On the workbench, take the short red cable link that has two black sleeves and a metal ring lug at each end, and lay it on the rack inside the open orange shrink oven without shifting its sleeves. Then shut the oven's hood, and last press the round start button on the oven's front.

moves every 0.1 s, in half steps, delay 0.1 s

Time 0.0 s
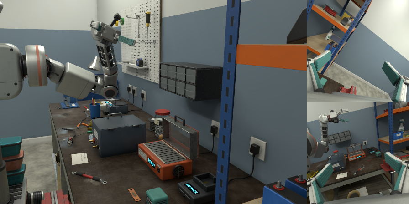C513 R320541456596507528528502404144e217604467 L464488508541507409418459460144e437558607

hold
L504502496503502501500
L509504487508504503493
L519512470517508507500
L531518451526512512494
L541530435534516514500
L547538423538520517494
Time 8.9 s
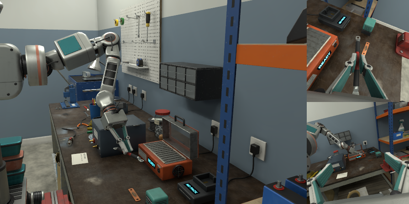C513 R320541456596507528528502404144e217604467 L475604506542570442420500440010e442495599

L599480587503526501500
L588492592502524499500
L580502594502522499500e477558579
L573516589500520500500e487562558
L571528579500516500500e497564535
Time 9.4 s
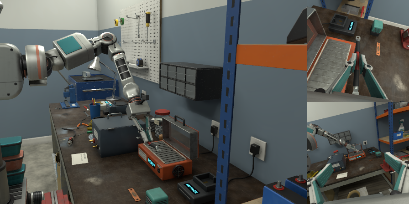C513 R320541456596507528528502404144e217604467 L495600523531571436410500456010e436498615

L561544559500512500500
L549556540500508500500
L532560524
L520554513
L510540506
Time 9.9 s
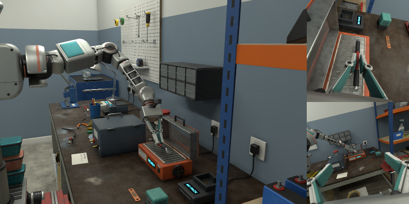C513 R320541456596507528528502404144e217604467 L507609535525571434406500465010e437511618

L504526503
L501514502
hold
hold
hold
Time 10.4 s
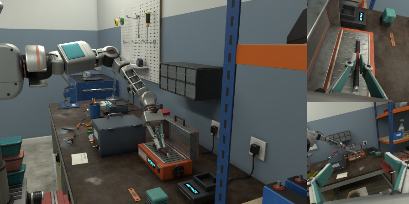C513 R320541456596507528528502404144e217604467 L508614536525571434407500464010e438514617

hold
L500500500500500500515
hold
hold
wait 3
L500494500
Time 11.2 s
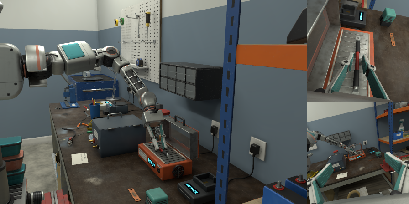C513 R320541456596507528528502404144e217604467 L508614536525571434407500464025e438515617

L497484499
L498460501501500497500
L497432504502498490500
L500412509503496479503
L501402515505494466500
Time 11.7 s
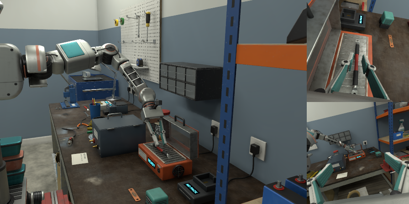C513 R320541456596507528528502404144e217604467 L508608536528570435407503464025e437511619

L503404519506492459500
L506406521508492453500
L510410524510492453500
L516414528513492454500
L527420531519492457500
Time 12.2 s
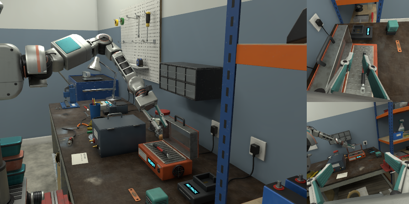C513 R320541456596507528528502404144e217604467 L509589540551562441414532460028e428497625

L539430534525490461500
L551442535530490465500
L556458532531492473500
L555474529529494481500
L545486522524494490500
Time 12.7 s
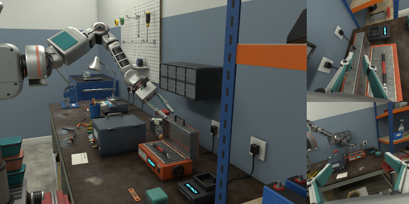C513 R320541456596507528528502404144e217604467 L517576547569557455427559464028e425483619

L530494514517496494500
hold
hold
hold
hold
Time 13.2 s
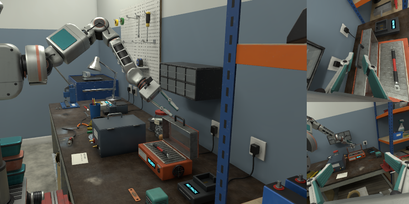C513 R320541456596507528528502404144e217604467 L522575550572559462430564468028e428477611

hold
L504506496
L510510493
L521518487
L528524484500500500497
L529522486
L521520489500500500493
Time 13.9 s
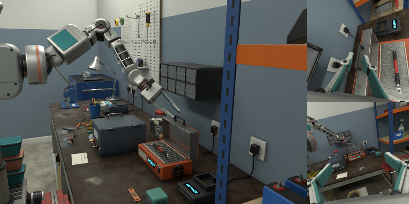C513 R320541456596507528528502404144e217604467 L525577548572559462430564468028e430479609

L514512493
L508508494
hold
hold
hold
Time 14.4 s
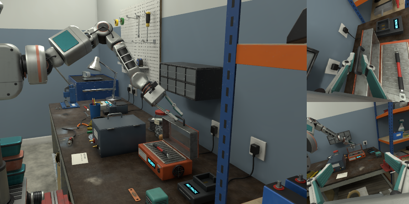C513 R320541456596507528528502404144e217604467 L528580546572559462430564468021e433482608

L500500500500500500486
hold
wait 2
L498500501
L491498496e498496501
L478498491502498499500e496488496
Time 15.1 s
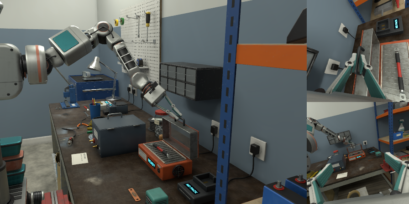C513 R320541456596507528528502404144e217604467 L528580546572559462430564468009e433482608

L460498482504498498500
L443500475505496497500
L425508466507496496500
L413518461508496498500
L404532456510494497500
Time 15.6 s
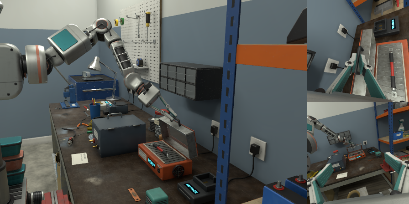C513 R320541456596507528528502404144e217604467 L520580543574558465433567469010e432478604

L402546455510494497500
L404560456510494497500e536538469
L412572459510494497500
L424580464509494496500
L435584468509496496500
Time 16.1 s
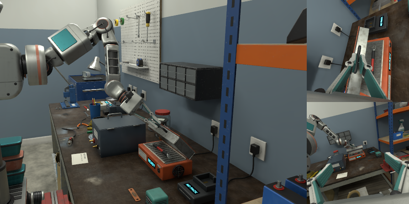C513 R320541456596507528528502404144e217604468 L501588534577557473437571470010e437480596

L447584475507496496500
L459580480505496497500
L470570486505496497500
L479560490504496498500
L486546494504496498500
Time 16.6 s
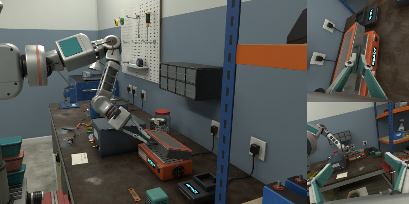C513 R320541456596507528528502404144e217604468 L490604529580556479440575473010e446503597

L491536496
L494528496
L496520497502500499500
L496514497
L499510498
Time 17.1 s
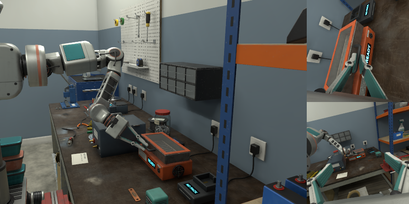C513 R320541456596507528528502404144e217604468 L488611528581555482442576473010e447517600

L499508498
L499506498
L499504498
hold
hold
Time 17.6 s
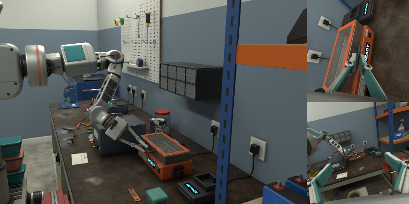C513 R320541456596507528528502404144e217604468 L488613528581555482442577473009e447520600

hold
L499500498501500502512
L497498499
L491492500
L483488502500500500496
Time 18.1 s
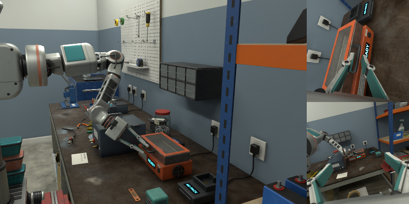C513 R320541456596507528528502404144e217604468 L488613527581556482442577473022e447520600

L474482488499500503500
L469482469497500504488
L483494435495502507500
L503514407492502511500
L526538395491502513497
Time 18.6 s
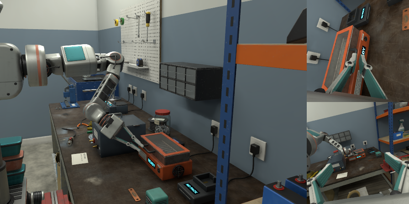C513 R320541456596507528528502404144e217604468 L483610521580557481440575473009e447522601

L540558397491502513491
L551574410492504511500
L556582425493504508500
L558570451
L557552476
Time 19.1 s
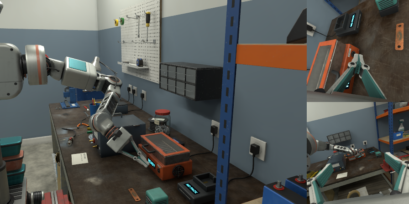C513 R320541456596507528528502404144e217604468 L492623503574563477433568469000e442553599

L549530496498502501500
L537514506
L526504507
L519500506
hold
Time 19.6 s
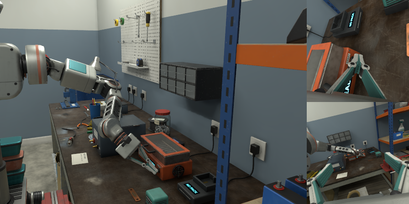C513 R320541456596507528528502404144e217604468 L501628502574563476433567469000e441558596

hold
hold
L495500498
L483500493500500500510
L462490483500500500509
